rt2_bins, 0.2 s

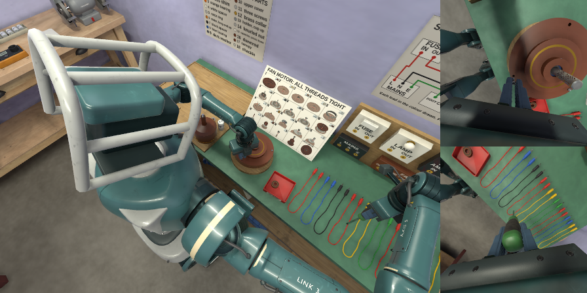R 401 -508 272, 0 0 -100, 89 -46 0, 29. L 365 -44 120, 0 0 -100, 88 -47 0, 8. Base. Camera -10 -288 928, 36 37 -85, 67 -74 -3

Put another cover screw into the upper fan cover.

0 128 128 128 128 128 128 254 128 129 123 128 128 128 242 128 128 128
